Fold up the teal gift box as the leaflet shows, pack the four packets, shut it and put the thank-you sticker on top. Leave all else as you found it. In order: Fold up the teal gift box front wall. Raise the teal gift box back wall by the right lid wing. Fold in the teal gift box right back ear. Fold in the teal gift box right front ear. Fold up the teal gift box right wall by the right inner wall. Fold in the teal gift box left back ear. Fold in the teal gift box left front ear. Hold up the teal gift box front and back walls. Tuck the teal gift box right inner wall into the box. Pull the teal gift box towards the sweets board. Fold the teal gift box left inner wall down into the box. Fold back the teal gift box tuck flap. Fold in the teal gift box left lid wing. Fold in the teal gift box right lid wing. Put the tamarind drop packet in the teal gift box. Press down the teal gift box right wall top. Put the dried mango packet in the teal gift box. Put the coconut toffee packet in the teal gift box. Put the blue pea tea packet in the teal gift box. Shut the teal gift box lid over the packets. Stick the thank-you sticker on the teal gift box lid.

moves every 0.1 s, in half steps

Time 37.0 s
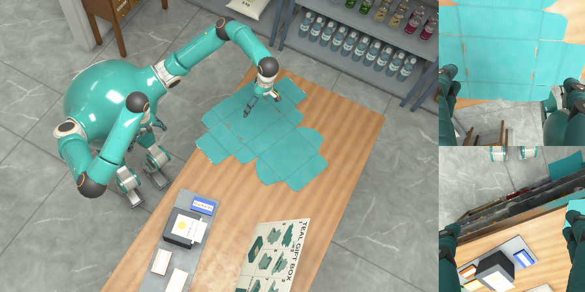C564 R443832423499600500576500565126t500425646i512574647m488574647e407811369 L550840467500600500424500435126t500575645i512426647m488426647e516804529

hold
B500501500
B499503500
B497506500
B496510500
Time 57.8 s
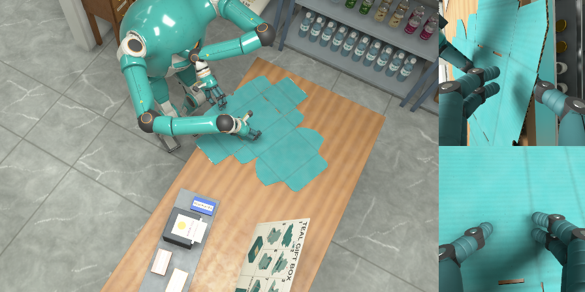C564 R548886463556576533561489421048t500467646i512532646m488532647e442854452 L512884490542563434450576540034t500528646i512477647m488477647e557822539

Rm500502500 L538462505505500507500
R498522499497500501500t500495501m500502500 L544462502505502507500t500493498
Rm500500499 L547466499505506507500t500492498
Rt500494501m500499500 L550468494506510505500t500491498
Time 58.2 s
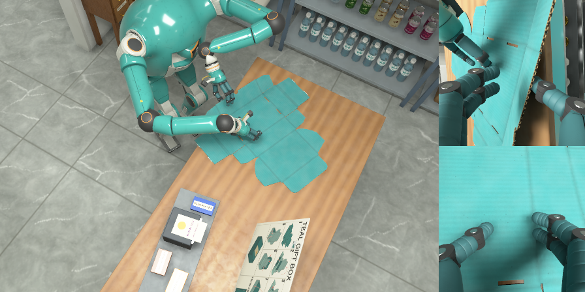C564 R548886463557576533560489421048t500468645i512532646m488534647e442854452 L518877492538567436446572544035t500529646i512477647m488477647e567816550

Rt500493501 L553474488506512505500t500490498
L555480485505514507500t500490498
L550486480507514508500t500490498
Rt500492501m500499500 L541492471506514505500t500491498
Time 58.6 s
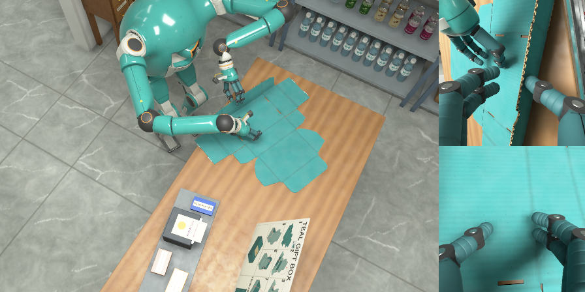C564 R548886463557576533560489421049t500468645i512532646m488534647e442854452 L528872490528572436447567552031t500525646i512477647m488477647e577815564

L532498467506514505500
L528504467506510505500t500494498e511502519
Rt500492501m500499500 L527506469504506504500
Rt500492501 L523510471505504503500
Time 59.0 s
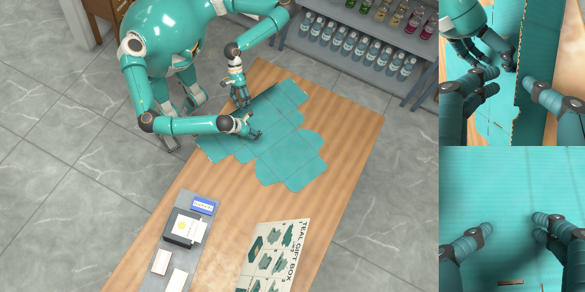C564 R548886463557575533560489421049t500467645i512532646m488533647e442855452 L535872483519576438449562560028t500522645i512477647m488477647e579816568

Rt500491501 L522510475504502502500t500496498
L513510484502500501500t500497499
Rt500491501 L506506492t500498499
Lt500499500
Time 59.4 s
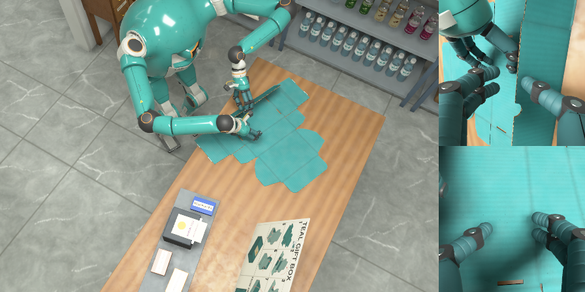C564 R549886463557576532560489421049t500467645i512532646m488533647e442855452 L537873480517578439449560562026t500521644i512477647m488477647e580817568

L500504500503500504500t500499500
Rt500491501 L492502512508504515500t500500501
Rt500490501 L484504523512506526500t500501501
L481510529514500530500t500503501
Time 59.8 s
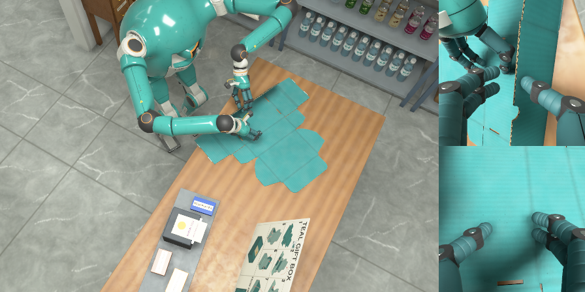C564 R549886463557576532560489421049t500467645i512532646m488533647e442855452 L536873482510581442446554565026t500520644i512477647m488477647e581818571

L478520529516498530500t500502501i500505500m500505500
L474528534520506532500t500497499i500504499m500504499
L474530534521514530500t500494499i500504499m500504499e512518520
L484518519511510519500t500493499i500504499m500504499
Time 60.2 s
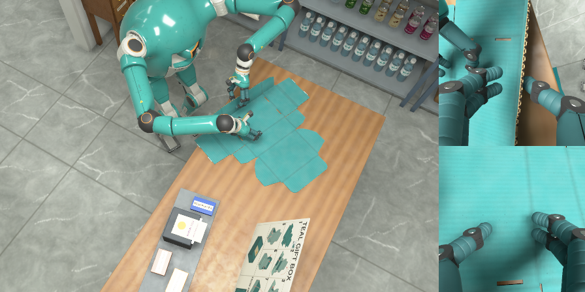C564 R549886462557575532560489421049t500466645i512532646m488533647e442855452 L530877490490588453438531572023t500520645i512481646m488481646e584821576

Lt500494499i500504499m500504499
Rt500490501 L498502499502500501500t500494499i500505499m500505499
Lt500494498i500505499m500505499
L501500498t500494498i500505499m500505499
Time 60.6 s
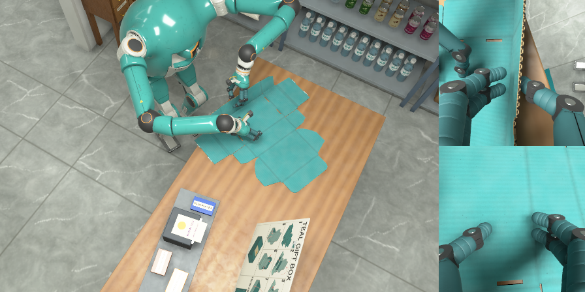C564 R549886462557576532560489421049t500466645i512532646m488532647e442854452 L528879492484588456439526575010t500513644i512486645m488486645e584822576

Lt500493498i500505499m500505499
Lt500493498i500505499m500505499
Rm500501500 Lt500493498i500505499m500505499
Rt500490502 Lt500493498i500505499m500505499
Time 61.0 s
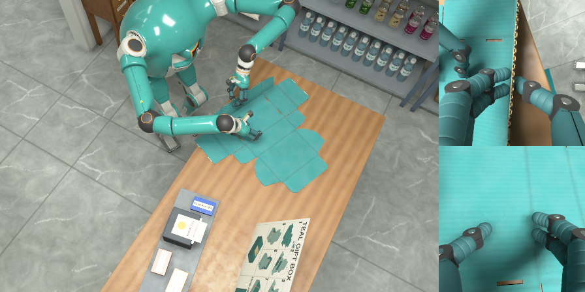C564 R549886462557576532560489421049t500466645i512532646m488532647e442854452 L528879492484588456439526575001t500509643i512491644m488491644e584822576

Lt500492497i500505499m500505499
Lt500491496i500506498m500506498
Lt500490495i500507497m500508497
Lt500489495i500508497
Rt500490501 Lt500488495m500509497
R496508498 Lt500487494i500509497
R495472488 Lt500486493i500510496m500510496
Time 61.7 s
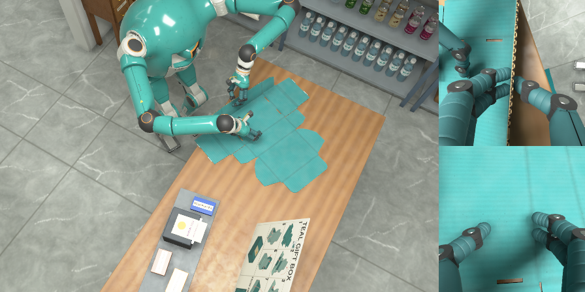C564 R548885462556576533560490421054t500462646i512532646m488533646e442854452 L528879492484588456439526575000t500507643i512492645m488492645e584822576

R495432479497500501500t500492501 Lt500485492i500511495m500511495
R496404471500502500500t500503500
R497408470506506501500t500507499 L500494500502500501500t500484491i500512494m500513494
R496416462519518503500t500508499 L502476496504500504500
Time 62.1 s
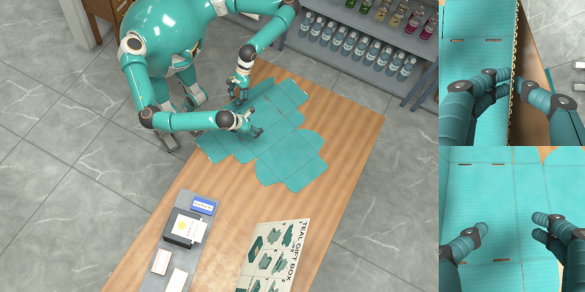C564 R547866456557575533557493418053t500462646i512532646m488533646e444846452 L528878492483589457438525575000t500507643i512493645m488492645e584821576

R495434457531530505500e503466499 L502456492508500506500t500482490i500513494m500514493
R495456457539536506500 L498444490512500508500
R494476459542540505500 L490440488513502511500
R495484462542540505500 L485438486513502511500
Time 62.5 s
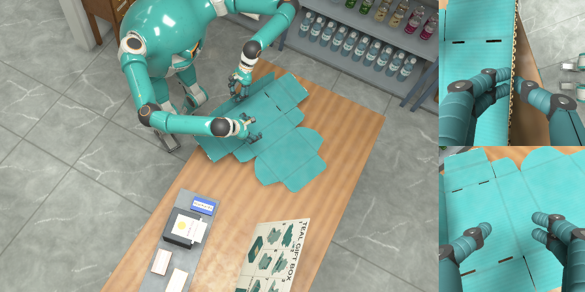C564 R546857447563567538533521408050t500466646i512532646m488533646e444841452 L527865489477590464437514577000t500507643i512493645m488492645e582818574

R493488461542540505500 L481436484513500511500e479474471
R492486462542540505500 L479436483513500511500e474472467
R492484462542542505500 L479436483514502512500e472474466
R494488463542540505500 L479438483515502510500
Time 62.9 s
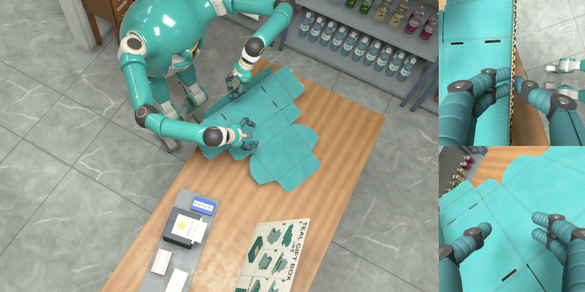C564 R545853438572558538504551414050t500466646i512532646m488533646e441842451 L523851486469591473437501578000t500507643i512492645m488492645e577812567

R496486462542540505500 L483442485512502508500
R494484463542540505500 L488468492506500505500
R494484463542540505500 L496492498
R496486464542540505500
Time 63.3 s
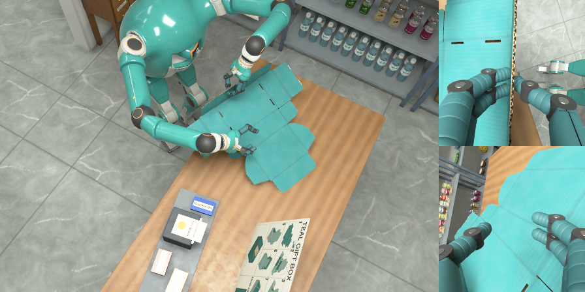C564 R544850431579550534482573434050t500466646i512532646m488533646e437843450 L521845484466591477437496578000t500507643i512493645m488492645e573810563

R496486464542540505500
R494486463542540505500
R494486463542540505500e477490497
R494486463542540505500
